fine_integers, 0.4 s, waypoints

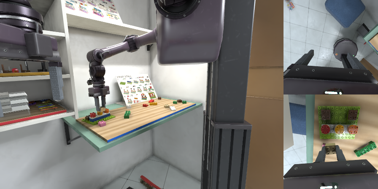R 474 -138 105, 0 0 -100, -37 -93 0, 31. L 348 351 259, 0 0 -100, 0 -100 0, 110. Base. Camera 100 560 308, 19 -97 -17, -98 -19 -4
47433,-13788,10454,-30840,5897,69,3051,34804,35129,25899,31396,-2,-27,11000,0,0,0

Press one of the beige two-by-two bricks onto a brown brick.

56717,-16645,9766,-30590,7225,-4,0,34772,35144,25892,31397,-1,-40,11000,-7,-7,-3
